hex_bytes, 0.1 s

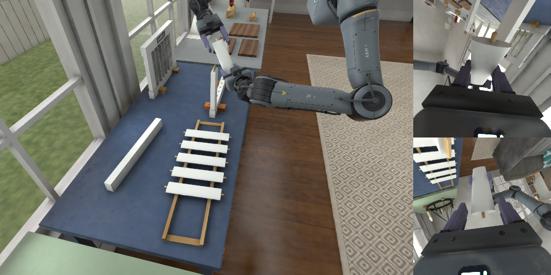R 48 394 964, 39 48 -78, 92 -29 28, 70. L 93 474 903, -25 12 96, -92 28 -28, 47. Base. Camera 767, 0 68 73, 100 0 0

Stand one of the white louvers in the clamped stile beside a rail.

7FE7FA8028008008004158008008008008008009C4800800800
